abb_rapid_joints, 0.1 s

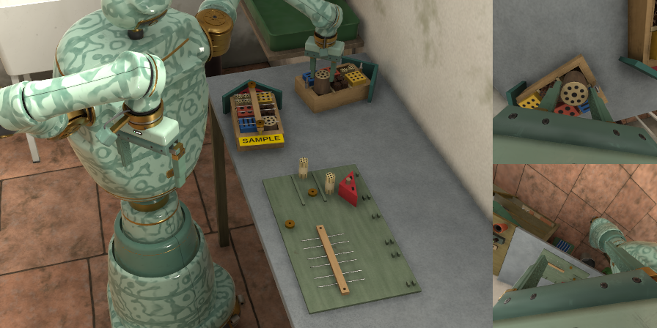R joints 148 41 -113 87 -103 135 -113, 440 -261 456, -1 0 -100, -96 -26 1, 110. L joints 81 126 -95 114 115 -84 -54, 167 598 114, 0 0 -100, -92 -39 0, 50. Torso joints 348. Base. Camera 1196 -760 1262, -53 52 -67, 71 70 -2
T_ROB_R: MoveAbsJ [148.1,41.5,-112.6,86.5,-103.5,134.9,-113.0], vmax, fine, tool0;
T_ROB_R: g_MoveTo 110.0;
T_ROB_L: MoveAbsJ [81.1,125.5,-94.7,114.2,115.3,-84.0,-54.5], vmax, fine, tool0;
T_ROB_L: g_MoveTo 50.3;
Set_torso [348.0];
Set_base [0.0,0.0,0.0];

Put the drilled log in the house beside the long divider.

T_ROB_L: MoveAbsJ [81.2,125.4,-95.6,114.0,114.5,-83.2,-54.8], vmax, fine, tool0;
T_ROB_L: g_MoveTo 44.1;
Set_base [0.1,-0.1,0.0];
